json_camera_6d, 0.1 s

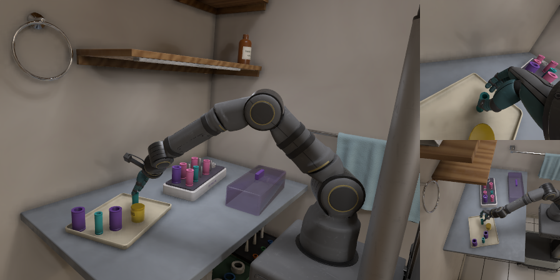R -245 164 920, -54 82 21, 5 -22 97, 29, tips 13 18 105, 18 60 105, 3 60 106. Base. Camera 466, 6 -97 -23
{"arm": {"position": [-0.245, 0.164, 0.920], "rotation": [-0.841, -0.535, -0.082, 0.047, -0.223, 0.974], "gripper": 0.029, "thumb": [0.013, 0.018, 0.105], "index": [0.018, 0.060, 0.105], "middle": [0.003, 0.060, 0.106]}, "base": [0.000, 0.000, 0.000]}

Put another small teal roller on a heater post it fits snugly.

{"arm": {"position": [-0.246, 0.180, 0.924], "rotation": [-0.841, -0.535, -0.082, 0.047, -0.223, 0.974], "gripper": 0.019, "thumb": [0.013, 0.023, 0.105], "index": [0.018, 0.054, 0.105], "middle": [0.003, 0.054, 0.106]}, "base": [0.000, 0.000, 0.000]}
